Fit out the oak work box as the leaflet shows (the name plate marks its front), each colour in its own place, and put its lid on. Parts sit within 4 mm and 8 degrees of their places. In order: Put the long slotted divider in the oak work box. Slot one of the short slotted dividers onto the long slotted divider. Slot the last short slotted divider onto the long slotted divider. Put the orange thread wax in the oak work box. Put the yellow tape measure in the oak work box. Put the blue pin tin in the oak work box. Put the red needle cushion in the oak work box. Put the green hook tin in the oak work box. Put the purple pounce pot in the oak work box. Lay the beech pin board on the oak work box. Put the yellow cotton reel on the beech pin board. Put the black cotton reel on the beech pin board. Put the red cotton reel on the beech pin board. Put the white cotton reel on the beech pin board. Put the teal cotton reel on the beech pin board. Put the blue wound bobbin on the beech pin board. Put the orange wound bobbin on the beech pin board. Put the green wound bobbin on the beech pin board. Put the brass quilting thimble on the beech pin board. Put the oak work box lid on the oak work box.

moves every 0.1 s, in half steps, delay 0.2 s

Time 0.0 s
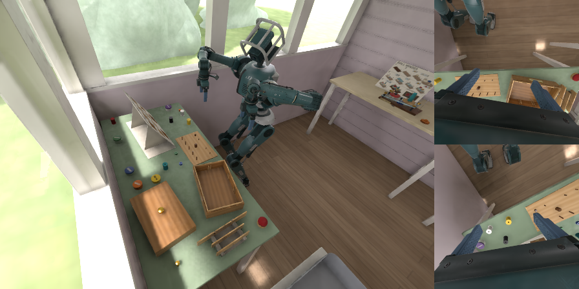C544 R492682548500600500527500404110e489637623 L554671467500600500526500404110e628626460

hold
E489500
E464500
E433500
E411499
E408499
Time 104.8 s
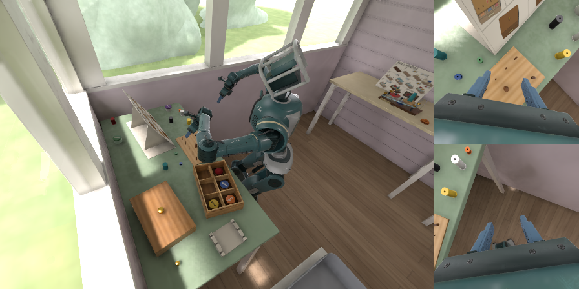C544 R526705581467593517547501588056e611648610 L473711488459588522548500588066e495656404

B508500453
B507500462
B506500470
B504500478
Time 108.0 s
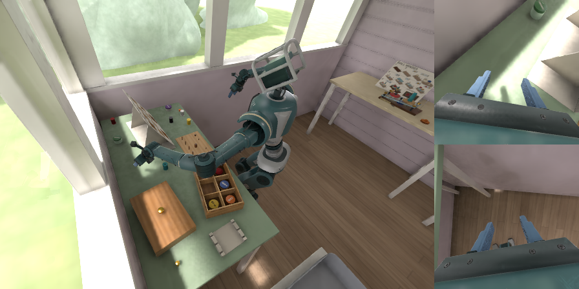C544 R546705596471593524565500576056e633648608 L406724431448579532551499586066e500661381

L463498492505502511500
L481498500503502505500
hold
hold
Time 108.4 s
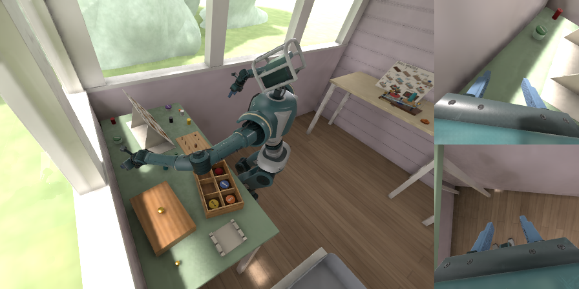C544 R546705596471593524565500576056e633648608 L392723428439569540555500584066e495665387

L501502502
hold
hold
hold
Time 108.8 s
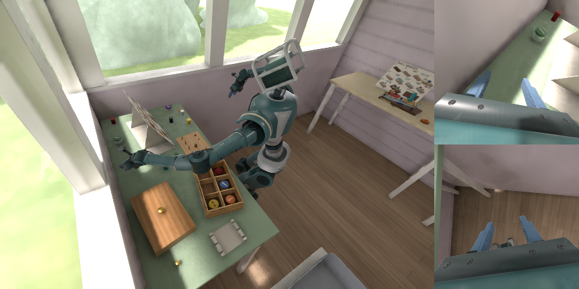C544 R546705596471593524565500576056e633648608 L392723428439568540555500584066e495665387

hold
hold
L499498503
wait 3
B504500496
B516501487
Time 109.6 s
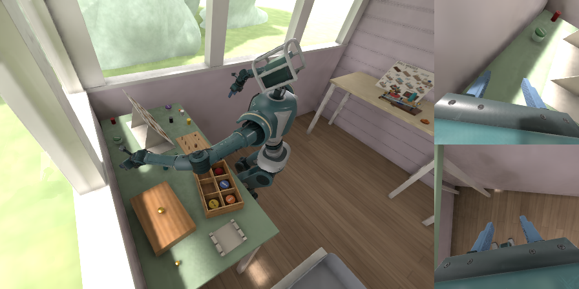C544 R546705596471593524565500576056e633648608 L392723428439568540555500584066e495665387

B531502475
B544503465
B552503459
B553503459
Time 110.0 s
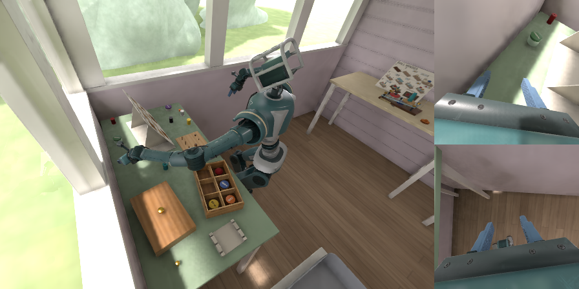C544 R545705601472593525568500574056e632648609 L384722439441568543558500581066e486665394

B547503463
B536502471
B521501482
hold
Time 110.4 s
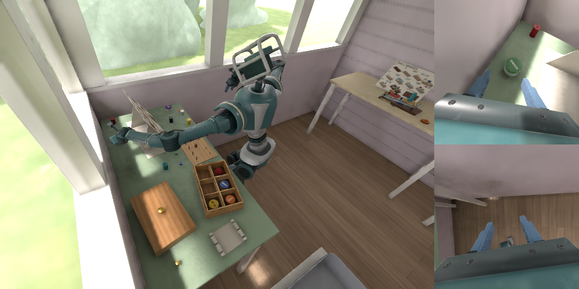C544 R540705620476593528577500564056e628648616 L359723481447569550569500573066e452665425

hold
hold
hold
hold
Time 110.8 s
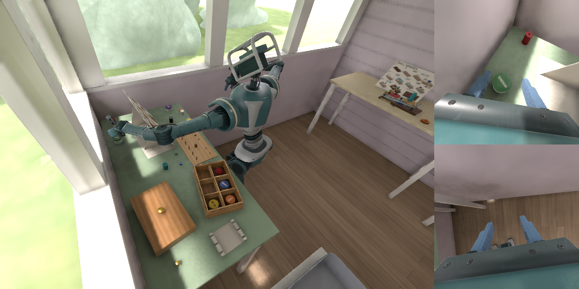C544 R540705622476593529578500562056e628648617 L357723487448568551570500571066e450665427

hold
hold
L491518505
L483536511
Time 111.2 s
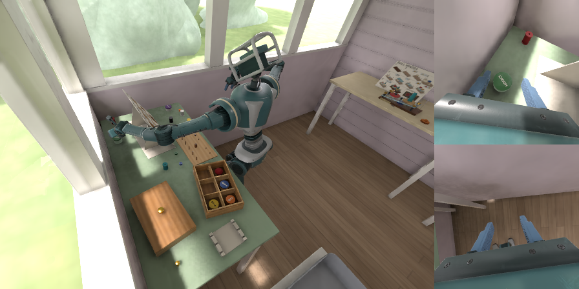C544 R540705622476593529578500562056e628648616 L357723486448568551570500571066e450665427

L484544512
L490544507
L496536501
L499528499
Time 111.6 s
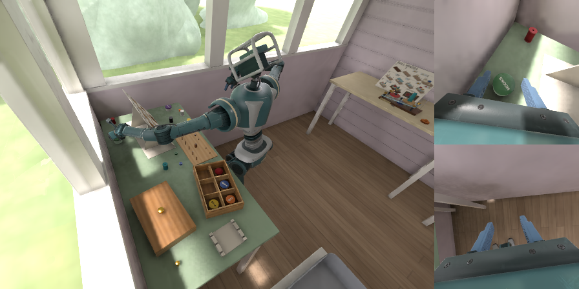C544 R540705622476593529578500562056e628648616 L354731489448568551570500571066e448669432

L499516499
hold
hold
L500500500500500500460
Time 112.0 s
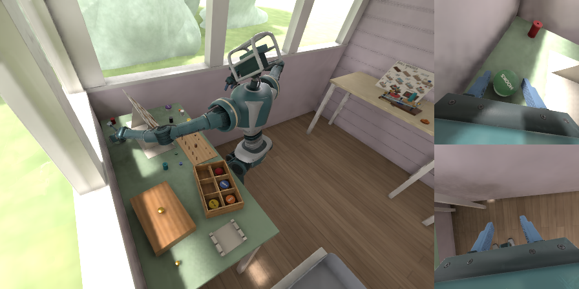C544 R540705622476593529578500562056e628648616 L353736489448568551570500571066e448673435

L500500500500500500460
L500500500500500500460
L501500501500500500460
L500500500500500500490
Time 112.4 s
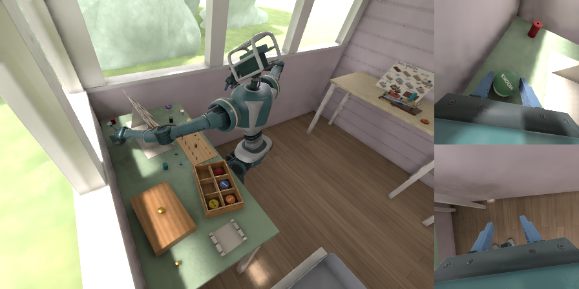C544 R540705622476593529578500562056e628648616 L353736489448568551570500571051e448673435

L500500500500500500490
L500500500500500500490
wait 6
L500500497
hold
hold
hold
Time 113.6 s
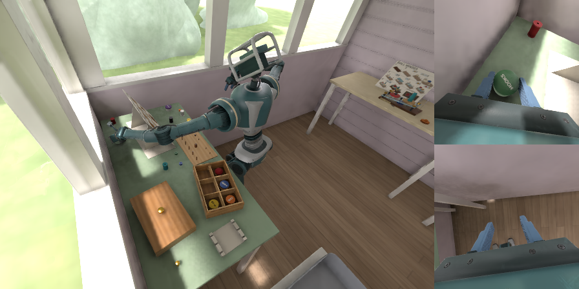C544 R540705622476593529578500562056e628648616 L353736488448568551570500571050e448673434

L505480493
L513458485
L524440476
L534432475
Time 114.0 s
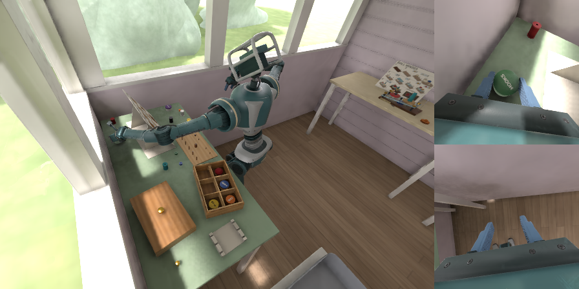C544 R540705622476593529578500562056e628648616 L354733487448568551570500571050e448671433

L538428479
L535432487
L524446497
L514466501
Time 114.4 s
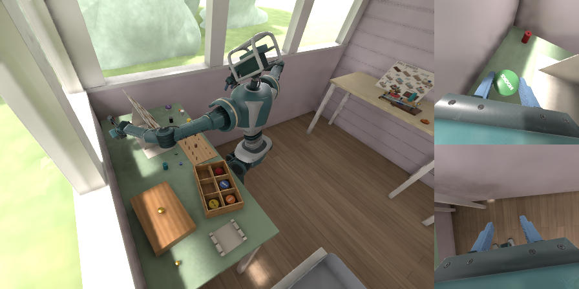C544 R540705622476593529578500562056e628648616 L361718482448568551570500572050e453663421

L507484502
hold
L500500500
hold
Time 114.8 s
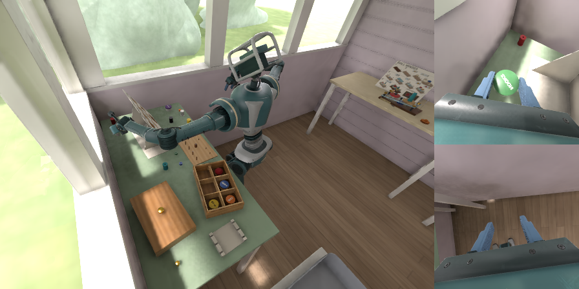C544 R540705622476593529578500562056e628648616 L364711482448568551570500572050e456661416

hold
B499499504
B497496511
B496494520
B495492528
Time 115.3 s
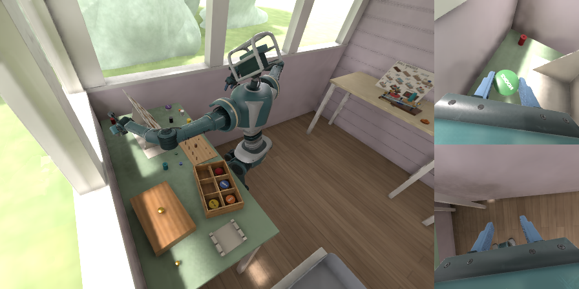C544 R539705622476593528577500564056e627648617 L365712479447569550569500573050e458661415

B494489535
B492487542
B491485549
B490483555
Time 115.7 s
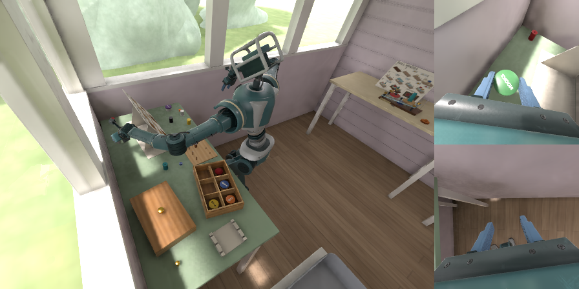C544 R531705620473593526570500571056e619648625 L373712460442568544561500579050e472661405

B490481560
B489479566
B488478570
B487477574
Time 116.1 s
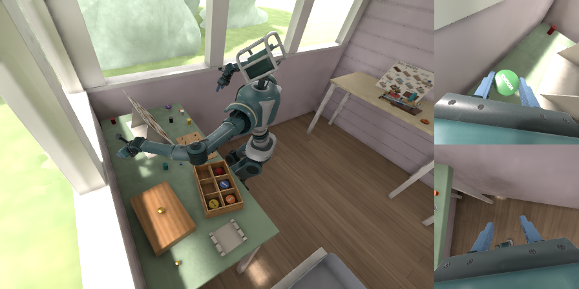C544 R519705615470593521558500582056e607648633 L389712432436568535548500588050e492661396

B487476577
B487475579
B487474580
B486474581
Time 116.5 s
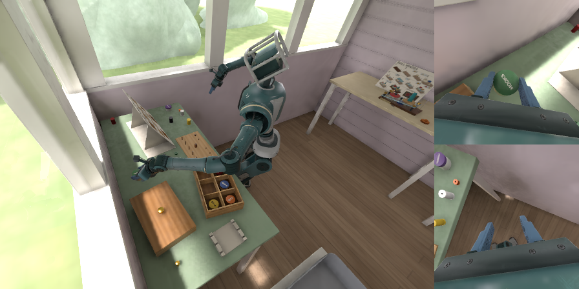C544 R504705605465593514537500593056e586648642 L419712397430568519526500597050e527661385

B486474581
B487475580
B487476578
B487477575
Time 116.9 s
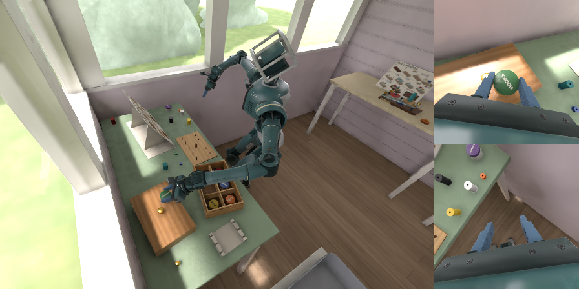C544 R491705591463593505513500599056e561648648 L461712368427568501501500600050e568661384

B488477571
B489478568
B489480563
L500500500 B490483557
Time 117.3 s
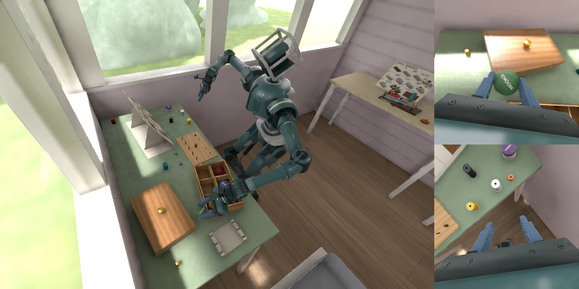C544 R481705574463593495488500599056e531648645 L508711351429568482476500597050e612661395

B491485551
B492486546
B493488538
B494490530
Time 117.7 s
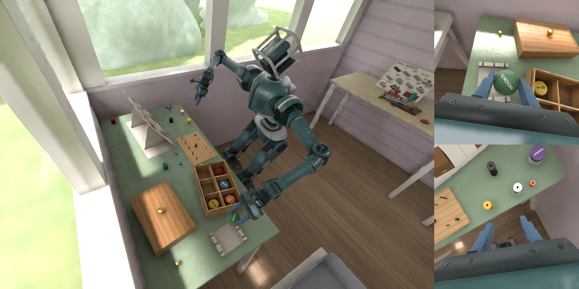C544 R477705561464593489472500596056e515648640 L540712346433568471460500592050e636661406

B496493523
B497496516
B499498507
hold
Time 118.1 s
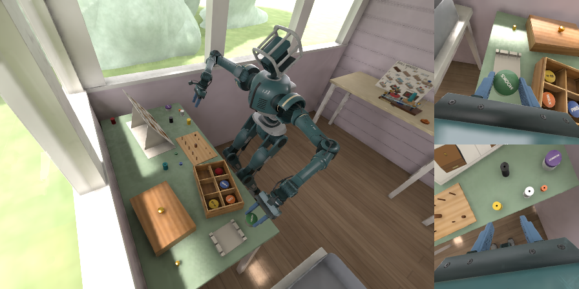C544 R476705556465593487465500594056e509648638 L554711345435568466454500589050e645661412

hold
hold
hold
L488500516
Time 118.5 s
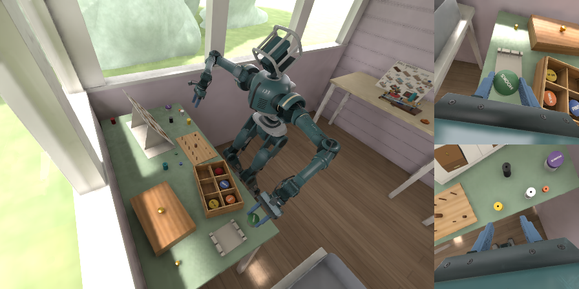C544 R476705555465593486464500593056e508648637 L555712345436568466453500588050e646661413

L474500533500502500500
L460502553500504500500
L447502569500506500500
L439502578499506502500
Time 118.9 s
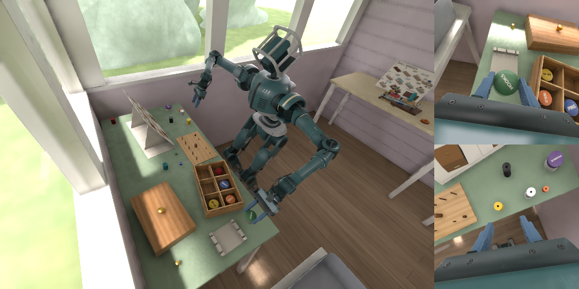C544 R476705555465593486464500593056e508648637 L552712350435568466454500589050e647661413

L437502581499506502500
L439504582502506501500
L440502581502506501500
L437502581500506500500
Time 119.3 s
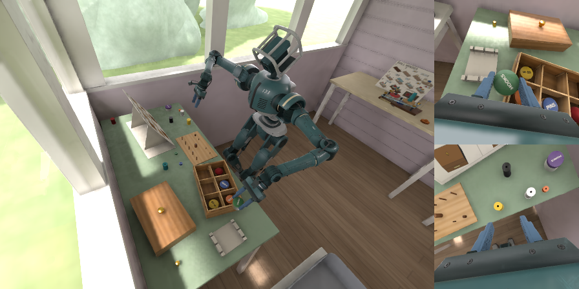C544 R476705556465593486464500593056e508648637 L539712368433568469458500591050e644661412

L437504581500506500500e461502491
L438504580502506501500e454502492
L438502580502506501500e453508494
L439504582500506500500e443510495
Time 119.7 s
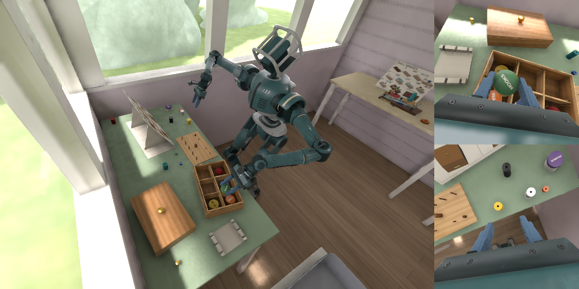C544 R476705555465593486464500593056e508648637 L525713385432568472462500592050e637662410

L440502581500504500500e442508497
L438500580499504502500e438508499
L441502579499506502500
L446504573500506500500
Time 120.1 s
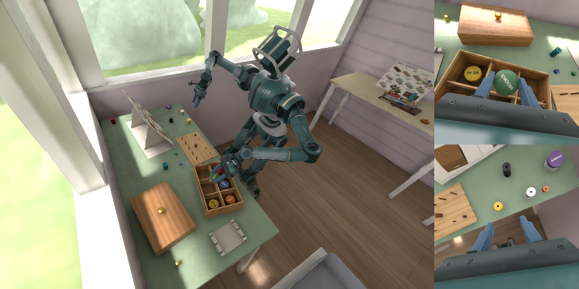C544 R476705556465593486464500593056e508648637 L511713403431567474465500594050e624664409

L453504561500504500500
L466500543
L480500527500502500500
L490500513
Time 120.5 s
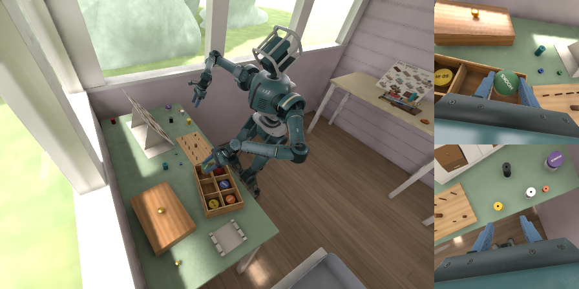C544 R476705556465593486464500593056e508648637 L500714418430567477469500595050e611667410

hold
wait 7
L498500499
hold
hold
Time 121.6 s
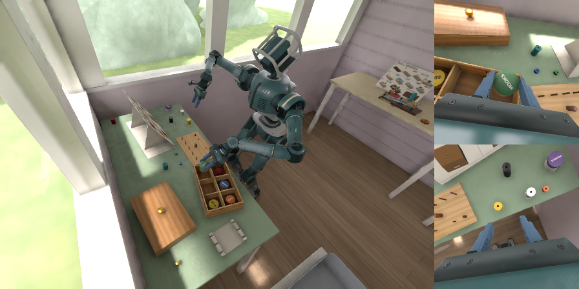C544 R476705555465593486464500593056e508648637 L498714420429567477469500595050e607667411

hold
L504518500
L507538500
L505550499
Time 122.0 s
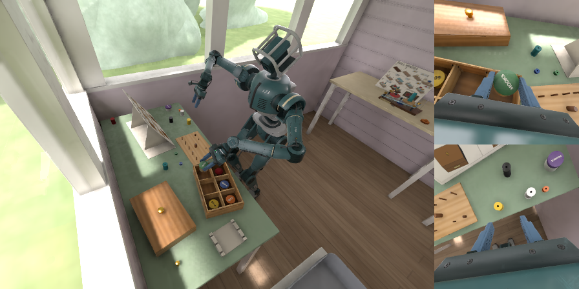C544 R476705556465593486464500593056e508648637 L497714420429567477469500595050e607667411

L503552499e498516503
L500552500
L500550500
L500542500
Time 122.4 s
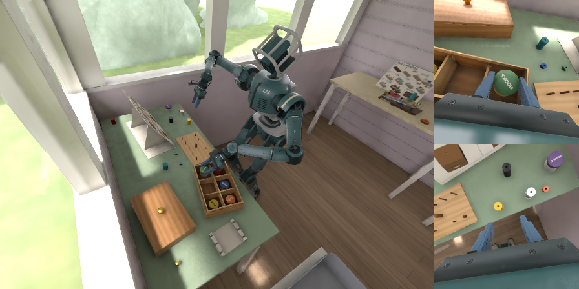C544 R476705555465593486464500593056e508648637 L499726420429567477469500595050e608671412

L500528500
L500514500
hold
hold
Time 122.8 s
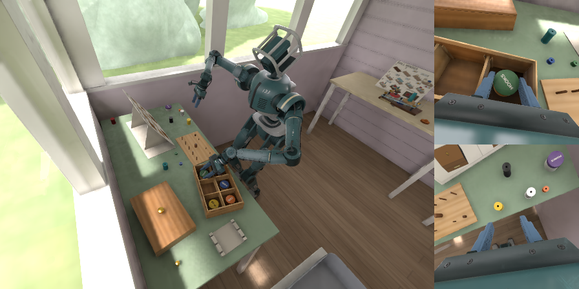C544 R476705556465593486464500593056e508648637 L498733420429567477469500595050e607676413

L502502501502500501510
L502502501502500501506
L500500500500500500500
hold
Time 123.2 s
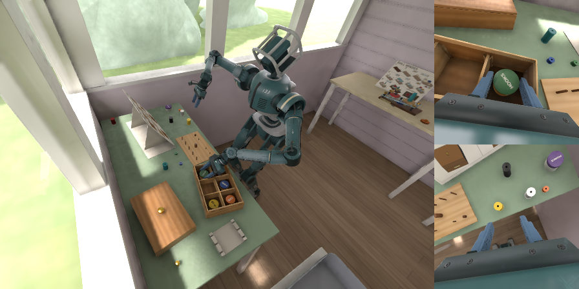C544 R476705555465593486464500593056e508648637 L499734420429567478469499595060e607676413

R493502505501500498509 L498488499
R480508511502498497500 L498468499
R462516522502498492500 L500452500
R442524533504496489500 L501444498e504470493
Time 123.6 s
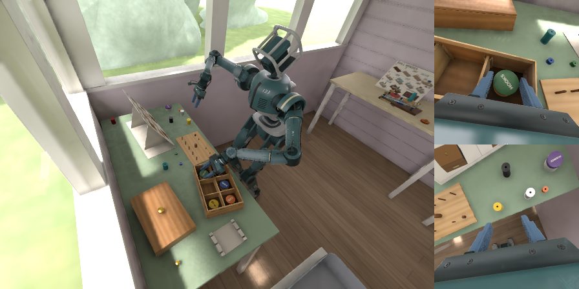C544 R474705556466593487464500593065e508648637 L499732420429567477469500595056e607676413

R429528540505496487500 L512448495501494494500e507466492
R424530544507496488500 L535456488506486490500e518470492
R424530544507494488500 L558464480511480485500e533472491
R424528544505494487500 L579468471513476482500e547470490
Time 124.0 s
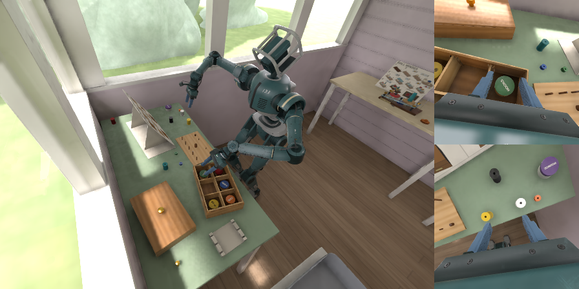C544 R461711564475596489462500592065e508649637 L501721419432569476466500594056e608670411

R421528545505496487500 L592470468512474479500
R422528543508496486500 L601474466513472477500
R422528543507494488500 L601474466515472478500
R424528544507494488500 L601474466515472478500
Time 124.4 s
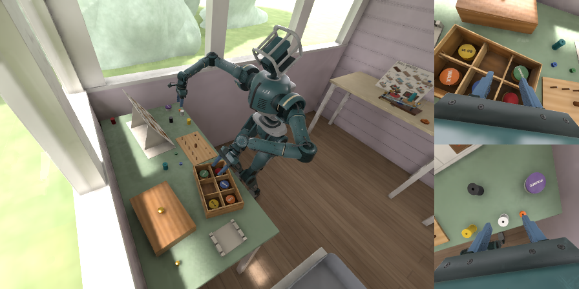C544 R444718574486599493458500591065e504650632 L519713413447580471449498586056e618663409

R428526541507496488500 L597474468514474480500
R435524537506496490500 L588476472513478482500
R449518528506498494500 L570482475509482484500
R467512518505498496500 L547488483507486488500
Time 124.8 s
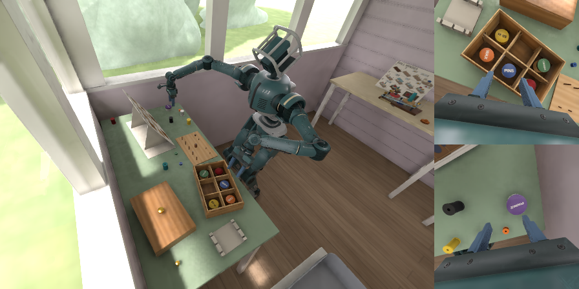C544 R426724584498600498454501589065e494654616 L543707406467590471431498572056e635659410

R482506511 L526494492504492493500
R493502505
L503500499
hold
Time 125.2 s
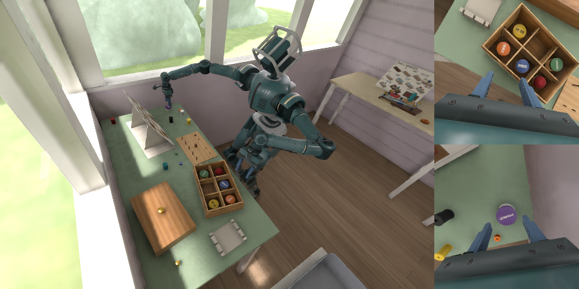C544 R421726587500600500453500588065e491656609 L549705403474593472426500568056e638658411

hold
R500500500
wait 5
R502500501
hold
hold
